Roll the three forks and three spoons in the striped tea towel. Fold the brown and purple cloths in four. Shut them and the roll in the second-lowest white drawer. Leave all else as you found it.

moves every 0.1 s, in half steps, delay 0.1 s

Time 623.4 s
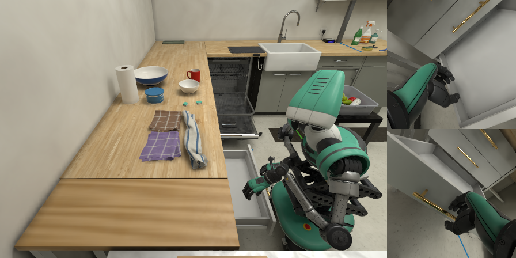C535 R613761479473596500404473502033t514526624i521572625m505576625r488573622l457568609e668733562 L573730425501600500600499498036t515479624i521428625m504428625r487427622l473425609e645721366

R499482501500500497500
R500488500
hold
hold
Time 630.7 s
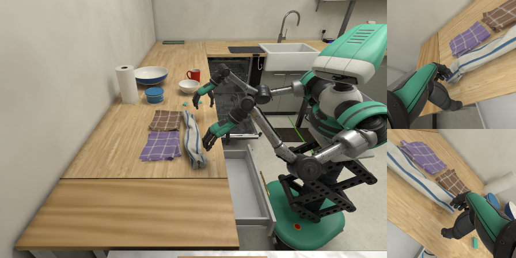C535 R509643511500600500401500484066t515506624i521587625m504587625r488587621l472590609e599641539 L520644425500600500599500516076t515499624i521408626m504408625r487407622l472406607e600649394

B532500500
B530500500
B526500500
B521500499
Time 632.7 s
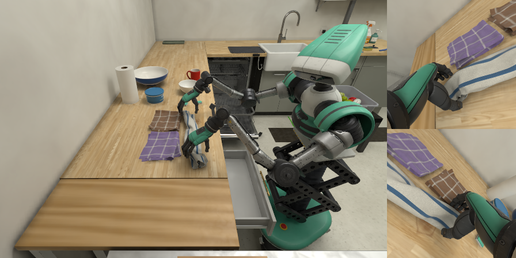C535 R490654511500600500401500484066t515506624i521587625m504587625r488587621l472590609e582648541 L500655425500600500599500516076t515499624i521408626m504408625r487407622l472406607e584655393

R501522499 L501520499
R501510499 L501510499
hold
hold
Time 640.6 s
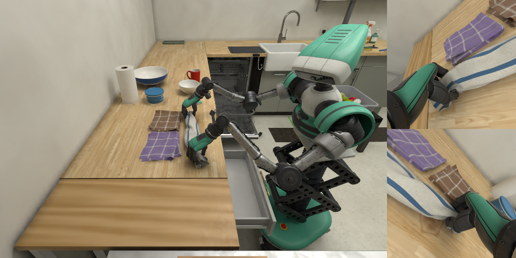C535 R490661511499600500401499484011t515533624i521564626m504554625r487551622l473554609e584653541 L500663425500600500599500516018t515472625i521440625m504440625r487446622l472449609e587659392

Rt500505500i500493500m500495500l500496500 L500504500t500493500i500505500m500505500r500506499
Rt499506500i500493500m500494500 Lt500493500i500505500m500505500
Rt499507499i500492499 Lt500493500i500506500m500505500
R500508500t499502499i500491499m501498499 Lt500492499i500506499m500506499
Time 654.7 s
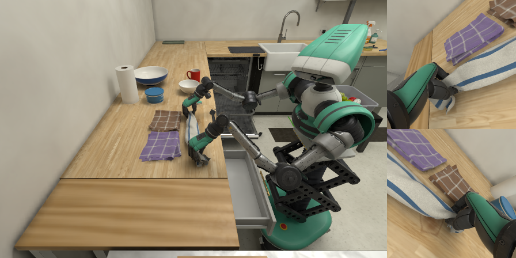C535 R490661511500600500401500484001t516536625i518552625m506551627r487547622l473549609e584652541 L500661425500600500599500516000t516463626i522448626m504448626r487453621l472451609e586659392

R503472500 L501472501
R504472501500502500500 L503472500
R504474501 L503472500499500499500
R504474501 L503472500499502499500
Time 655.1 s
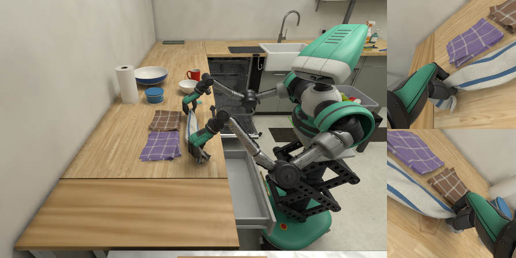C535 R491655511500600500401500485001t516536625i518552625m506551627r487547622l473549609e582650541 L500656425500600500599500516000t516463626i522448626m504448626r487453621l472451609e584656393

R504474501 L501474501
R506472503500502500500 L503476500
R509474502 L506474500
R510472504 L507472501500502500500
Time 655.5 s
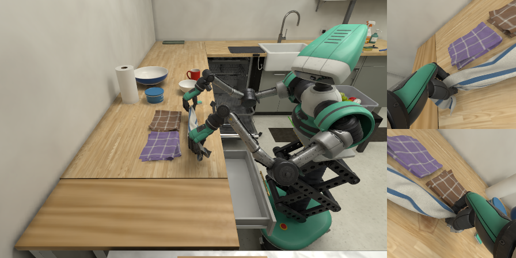C535 R491650511500600500401500485001t516536625i518552625m506551627r487547622l473549609e581648541 L500651425501600499599500515000t516463626i522448626m504448626r487453621l472451609e583653393

R510474504500502500500 L507474501
R510474504 L507474501
R512476505 L509474502
R513474507 L509474502500502500500
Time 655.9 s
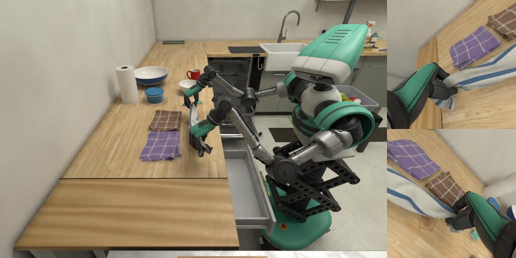C535 R493645511500600500401500486001t516536625i518552625m506551627r487547622l473549609e581646541 L502646426500600499599500514000t516463626i522448626m504448626r487453621l472451609e581651394

R512478505500502500500 L509478502
R509484502 L506484503
R504492501
hold
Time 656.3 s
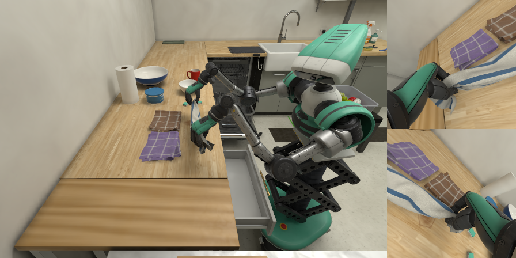C535 R495641512500600500401500487001t516536625i518552625m506551627r487547622l473549609e580645542 L503642427500600499599500513000t516463626i522448626m504448626r487453621l472451609e580649394

L501498499
hold
hold
R513494504 L513494504500502500500
R529490507500502500500 L524492506
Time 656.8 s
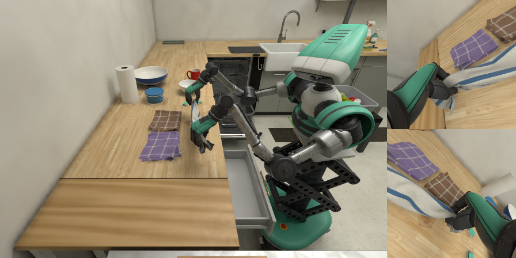C535 R495641512500600500401500487001t516536625i518552625m506551627r487547622l473549609e580645542 L503642426501600499599500513000t516463626i522448626m504448626r487453621l472451609e580649394

R546488512500504500500 L539488508501504501500
R557486515500504500500 L550486511501506501500
R564486516500506500500 L554486512500506500500
R566488514 L556490513500506500500e509510490
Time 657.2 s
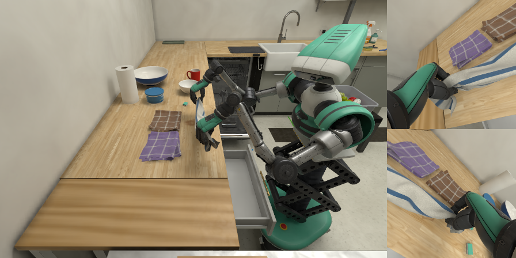C535 R503639514500600500401500489001t516536625i518552625m506551627r487547622l473549609e583648545 L510640428499600500599501510000t516463626i522448626m504448626r487453621l472451609e582651393

R563492514500506497500 L554492512501506499500e510498471
R563494514500506497500e521512533 L554494512501506499500e511486456
R566496514500506500500e525504553 L553496511500504500500e513482450
R569498514500504500500e531498564 L556500513500504500500e515484454
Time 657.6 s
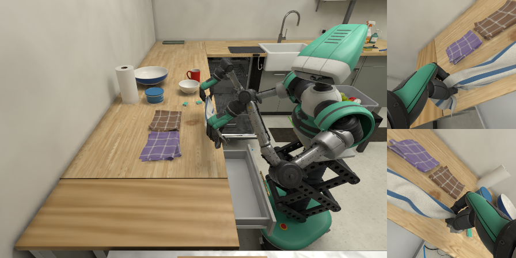C535 R516638517500600500400500494001t516536625i518552625m506551627r487547622l473549609e587653551 L521639431499600500600501506000t516463626i522447626m504448626r487453621l472451609e584652388

R573504515500504500500e537496566 L559504513500506500500e517488458
R573506515500504500500e541492568 L560506512500506500500e518490462
R571510514500504500500e545490569 L560510512501506501500e518496465
R570512513499504501500e547484567 L557512512501506501500e519498471
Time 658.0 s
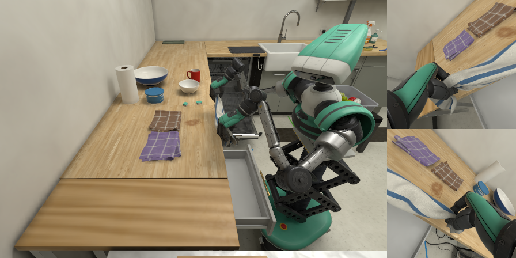C535 R531639520498600500400498497001t516536625i518552625m506551627r487547622l473549609e595652564 L533640434498600500600502503000t516463626i522447626m504448626r487453621l472451609e588649379

R564516510500506500500e546484559 L551514509e520494469
R556516508500506500500e545484552 L546516507499504501500e521488465
R545522504499504501500e546484548 L538522503500504503500e527488459
R538534503499502501500e549488545 L534534501500502503500e532488456
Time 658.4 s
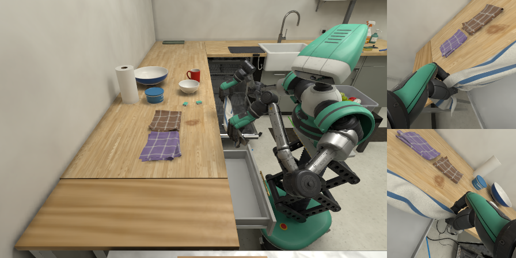C535 R544642522496600501400496501001t516536625i518552625m506551627r487547622l473549609e604649577 L543643436496600500600504500000t516463626i522447626m504448626r487453621l472451609e592648372

R533548500499500501500e555498537 L530546500500502503500e539486452
R527560500499500504500 L527560500502500504500e545492454
R521566501499500504500 L523568499502500504500
R516568501499500504500 L515570498500500506500
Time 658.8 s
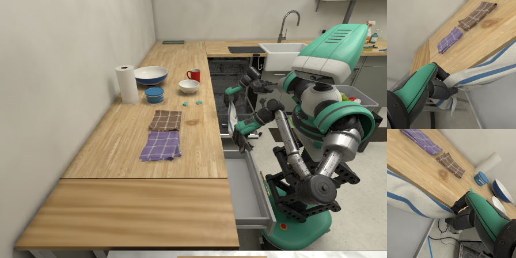C535 R550651522493600500400493501001t516536625i518552625m506551627r487547622l473549609e615649584 L550652436493600500600507499000t516463626i522447626m504448627r487453621l472451609e600646363

R508566500499500504500 L507566498
R504564501499500504500e544514508 L501564499500500503500
R501562501500500503500e538516503 L500564500500500503500
R500562500502500504500e534512504 L499564499500500503500e532518492
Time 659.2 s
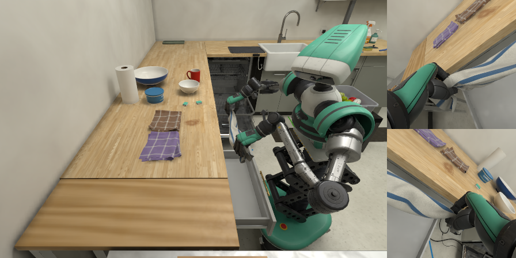C535 R552665522491600500400491501001t516536625i518552625m506551627r487547622l473549609e625651588 L552666436490600500600510499000t516463626i522447626m504448627r487453621l472451609e608649358

R499564501 L497564500502500504500e531522493
R499566501499500504500 L496566499500500506500
R497564500499500504500 L496564499
R497562500499500504500 L496562499500500503500
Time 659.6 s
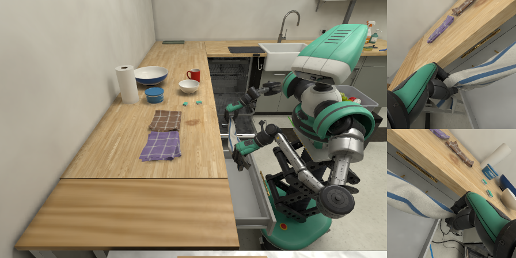C535 R552679522488599500401488501001t516536625i518552625m506551627r487547622l473549609e632654588 L551680436488599501599512498000t516463626i522447626m504448627r487453621l472451609e614653357

R494562500 L494564497499500504500
R493562499502500504500 L491564498500500506500
R489562500500502506500 L489562500
R486562501 L486562501502500504500
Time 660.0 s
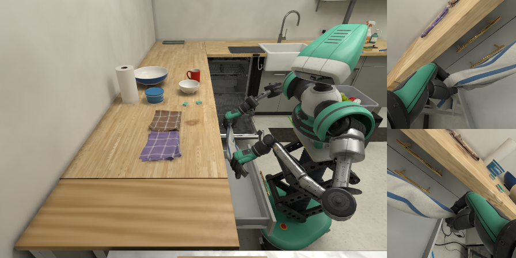C535 R550692522486599500401486501001t516536625i518552625m506551627r487547622l473549609e636657587 L550693436485599500599515498000t516463625i522447626m504448627r487453621l472451609e618656357

R483562501499500504500 L482562499500500506500
R483560501500500506500 L480562498500500506500
R480560501500500506500 L480562498500500506500e503516511
R479560499500500506500 L479562499e500516511
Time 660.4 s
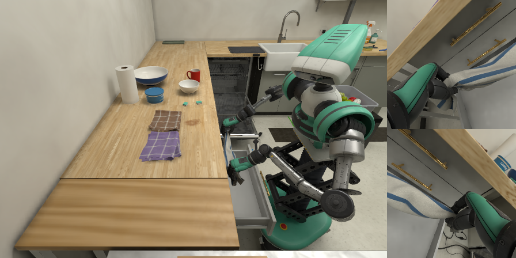C535 R547705522483598500402483501000t516536625i518552625m506551627r487547622l473549609e638662584 L546706436482598501598518498000t516463625i522447626m504448627r487453621l472451609e620660359

R479560499 L477560498499500504500e501518514
R477560501 L477560498e501520517
R476558500500500503500 L476558497500498503500e499520518
R473556500 L474558498
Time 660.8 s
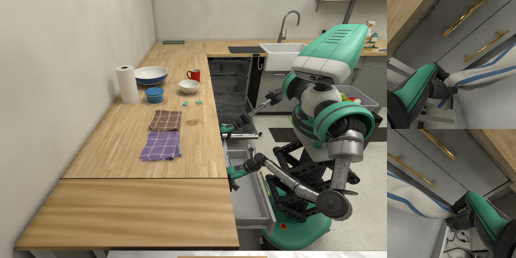C535 R542718522481598500402481501000t516536625i518552625m506551627r487547622l473549609e638667580 L542719436480598500598520498000t516463625i522447626m504448627r487453621l472451609e620664362

R472556501 L472558498
R469556501 L469558498
R470556500e483520474 L469558498
R473556500e482520472 L472556498
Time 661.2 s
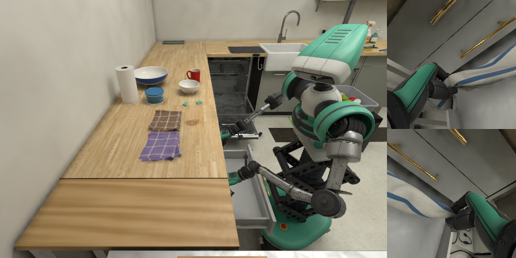C535 R536730522480598500402480501000t516536625i518552625m506551627r487547622l473549609e636673574 L536731436480598500598520499000t516463625i522447626m504448627r487453621l472451609e619669367

R475558501e485520472 L474558498
R477558501e487522469 L477560498
R480558501e487520469 L480560498
R484558499e489518468 L484558499
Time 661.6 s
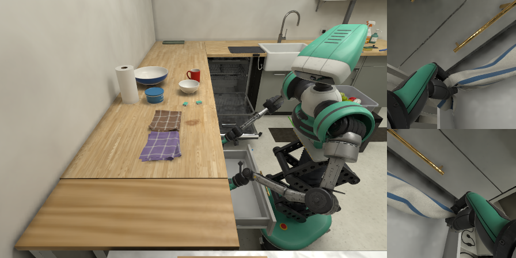C535 R531743522480598500402480501000t516536625i518552625m506551627r487547622l473549609e633677568 L531744436480598500598520499000t516463625i522447626m504448627r487453621l472451609e617673373

R489548500e490516472 L489548498
R492534500e494512480 L491534498
R494516500e497506489 L496518499
R497504500e498502496
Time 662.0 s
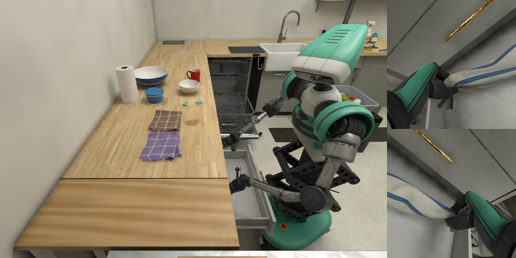C535 R529753522480598500402480501000t516536625i518552625m506551627r487547622l473549609e631680563 L528754436479598500598521499000t516463625i522447626m504448627r487453621l472451609e616676378

Re500498500
hold
hold
hold
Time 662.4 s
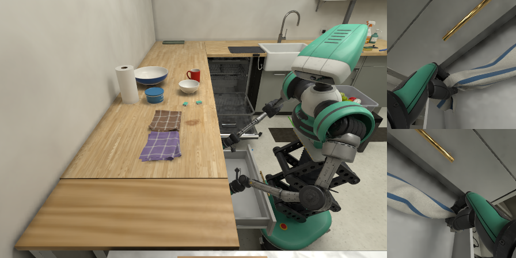C535 R528754522480598500402480501000t516536625i518552625m506551627r487547622l473549609e630680562 L528755436479598500598521499000t516463625i522447626m504448627r487453621l472451609e616677379

hold
hold
hold
R500500500 L499502499
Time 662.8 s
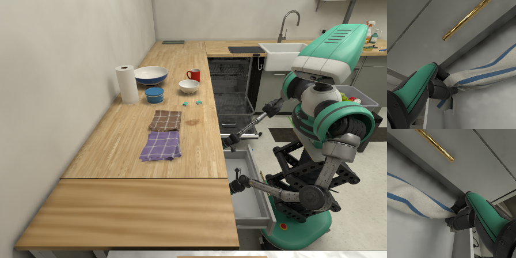C535 R528754522480598500402480501000t516536625i518552625m506551627r487547622l473549609e630680562 L528755436479598500598521499000t516463625i522447626m504448627r487453621l472451609e616677379

R499504501 L499506499
R497508500499500499500 L497508500501500499500
R497508500 L496508499500500497500
R497510500 L496508499
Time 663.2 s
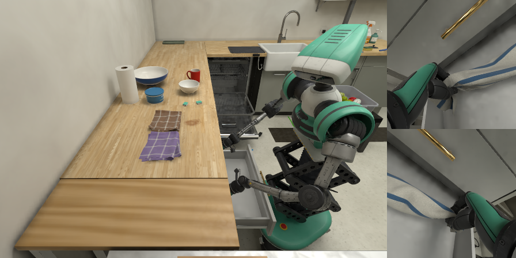C535 R528755522480598500402480501000t516536625i518552625m506551627r487547622l473549609e630681562 L527756436480598501598520499000t516463625i522447626m504448627r487453621l472451609e616677380

R497510500501502499500 L497510500
R497508500500502497500 L497510500501500499500
R497508500500500497500 L497510500500500497500
R497508500 L499508499500500497500
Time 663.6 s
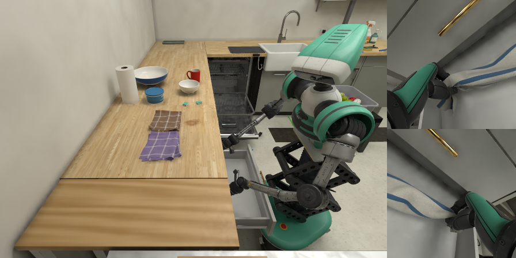C535 R527758522482598500402482502000t516536625i518552625m506551627r487547622l473549609e629681560 L527759436481598501598519499000t516463625i522447626m504448627r487453621l472451609e615678381

R497510500 L499510499
R499510501500500497500 L497510500
R497508500 L499510501500500497500
R499508501 L500510500
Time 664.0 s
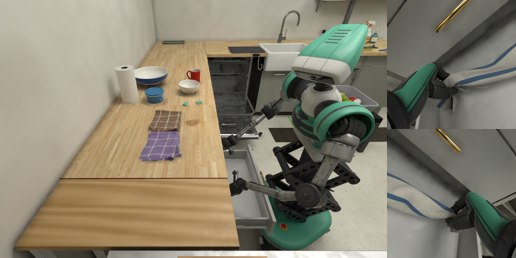C535 R527760522483599500401483501000t516536625i518552625m506551627r487547622l473549609e628682559 L526761436482598501598518499000t516463625i522447626m504448627r487453621l472451609e614678383

R500510500 L499510499
R500510500500500497500 L500510500501500499500
R500510500 L500510500500500497500
R499510499 L500510500
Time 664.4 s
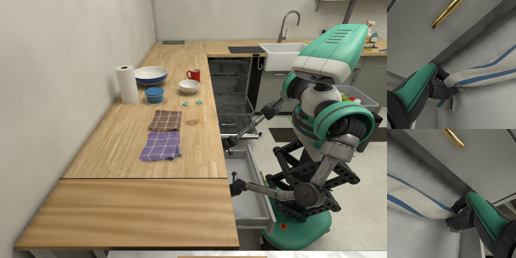C535 R527762522484599500401484501000t516536625i518552625m506551627r487547622l473549609e627682558 L526764436484599501599516499000t516463625i522447626m504448627r487453621l472451609e614679384

R500512500 L500510500
R500510500500502497500 L500510500501500499500
R500510500 L500512500500500497500
R501512499 L500510500
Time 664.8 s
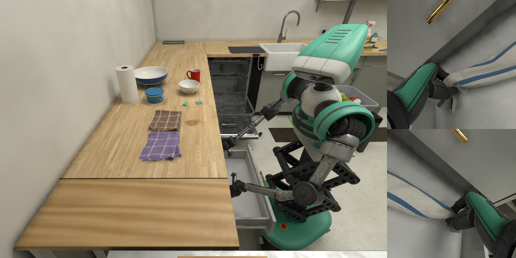C535 R526765522486599500401486502000t516536625i518552625m506551627r487547622l473549609e626682556 L526766436486599501599514499000t516463625i522447626m504448627r487453621l472451609e613679386

R501512499 L500510500500500497500
R500512500500500497500 L500510500
R500510500 L499510501
R500508500 L500510500
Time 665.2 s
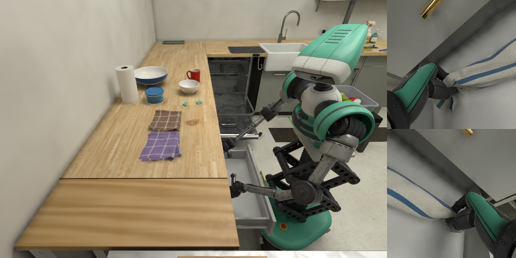C535 R526768522487599500401487502000t516536625i518552625m506551627r487547622l473549609e625683554 L526768436487599501599513499000t516463625i522447626m504448627r487453621l472451609e612679387

hold
hold
hold
R500500500
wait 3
L500500500
Rt502521491i501490496m499494496r499505501l498505501 Lt501477491i498511496m500504497r499495502l499495501
Rt500500498i502509501m498512500r499515502l496516503 Lt500500498i499491500m499488500r499481503l497484503
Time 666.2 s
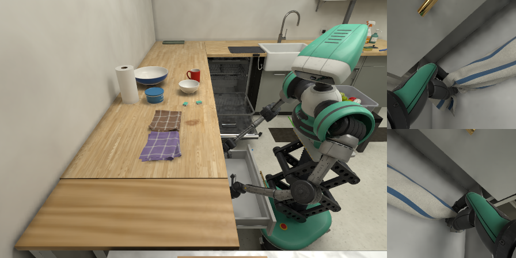C535 R527769522487599500401487502000t516536625i518552625m506551627r487547622l473549609e624683554 L526770436487599500599513499000t516463625i522447626m504448627r487453621l472451609e612680388

Rt499478500i501529501m499526499r499531501l498530501 Lt499523499i500474500m500477500r497466502l499469501
Rt499472500i502530500m499527500r500528500l500527500 Lt499530500i499473500m500473500r499470499l501469499
Rt500474501m500518499r501518498l503521497 Lt499528500i499481499m500482499r502482498
Rt500488500i501509499m500512499r502510498l502510498 Lt500512499i499489498m500488498r503492498l502490498
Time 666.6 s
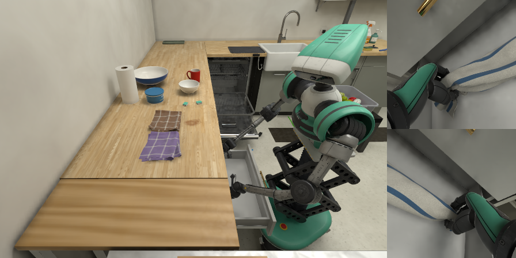C535 R527769522487599500401487502038t515521625i520576627m504573626r486574623l470576612e624683554 L526770436487599500599513499037t515479625i522427627m504427627r485423624l470423611e612680388

Rr501506499l502506498
hold
Rl500501500 Lm500499500
hold
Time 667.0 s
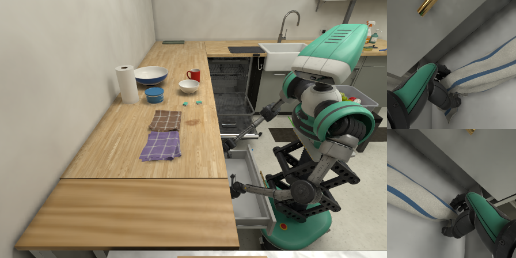C535 R527769522487599500401487502061t515509625i521584626m504585625r487585622l473587609e624683554 L526770436487599500599513499060t515491624i521416625m504416625r488415622l472413609e612680388

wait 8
R500498500
R500496500 L500496500
R500494500 L500492500
R500492500 L501490499e494492489
R500486500 L501488499e492492488
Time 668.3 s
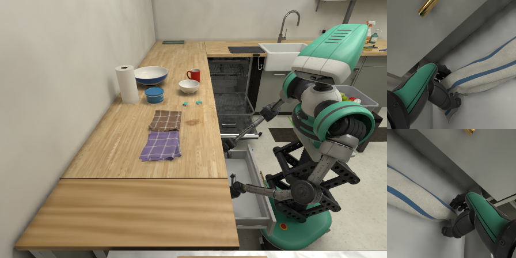C535 R526768522487599500401487502061t515509625i521584626m504585625r487585622l472587609e624683554 L526769436487599500599513499060t515491624i521416625m504416625r488415622l472413609e612680388

R500482500 L500484500e497492489
R500478500 L501476501e501494487
R501472501 L500468500
R503464500 L500464500
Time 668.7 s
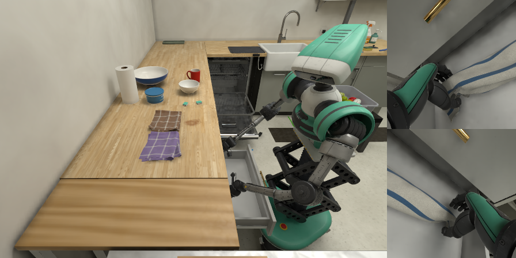C535 R526764522487599500401487502061t515509625i521584626m504585625r487585622l472587609e625682556 L526766436487599501599513499060t515491624i521416625m504416625r488415622l472413609e612678385

R500456500 L500456500
R501448501e500482533 L503448500
R506444500 L506444500
R511440500 L508440500
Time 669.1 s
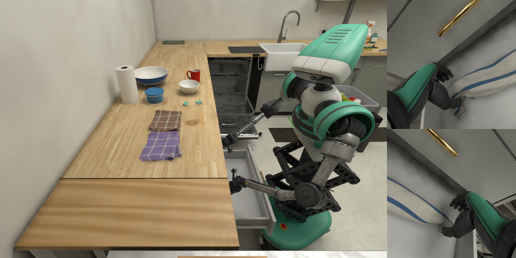C535 R527756522487599500401487502061t515509625i521584626m504585625r487585622l472587609e626680561 L526757436487599501599513499060t515491624i521416625m504416625r488415622l472413609e612676380

R514440499 L514440499
R521444501 L521444501500502497500
R527450500 L527450500e506480470
R520466499 L521466501e503484479
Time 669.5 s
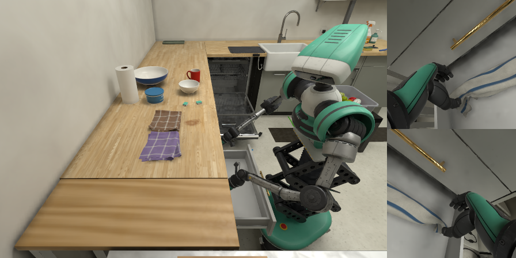C535 R530743522487599500401487502061t515509625i521584626m504585625r487585622l472587609e629676568 L529745436487599500599513498060t515491624i521416625m504416625r488415622l472413609e614672374

R508484500 L510486501
hold
R499500501
hold
